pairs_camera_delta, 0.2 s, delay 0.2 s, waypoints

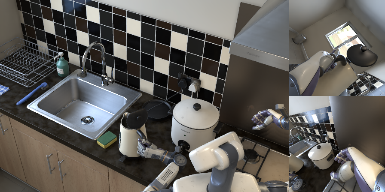R 499 125 1671, -70 45 55, 22 -60 77, 40, tips 15 19 124, 21 74 125, 4 74 125, -12 75 122, -28 77 110. L -8 205 1863, -45 -72 53, 87 -22 43, 0, tips 64 -96 80, 22 -47 80, 5 -43 70, -12 -44 70, -30 -54 79. Base. Camera 1479, 2 -79 -62

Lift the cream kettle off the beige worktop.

R: position x=+0 y=+1 z=-1 rotation rx=+0.1 ry=+0.0 rz=+0.0 thumb thumb_x=+0 thumb_y=+0 thumb_z=+0 index index_x=+0 index_y=+0 index_z=+0 middle middle_x=+0 middle_y=+0 middle_z=+0 ring ring_x=+0 ring_y=+0 ring_z=+0 little little_x=+0 little_y=+0 little_z=+0 | L: position x=-2 y=-2 z=-58 rotation rx=+6.0 ry=+5.4 rz=+4.6 thumb thumb_x=-8 thumb_y=-3 thumb_z=-1 index index_x=+0 index_y=+1 index_z=-4 middle middle_x=+0 middle_y=+0 middle_z=-4 ring ring_x=+0 ring_y=+0 ring_z=-4 little little_x=+1 little_y=+1 little_z=-1 | base forward=+0 left=+0 turn_left=+0.0
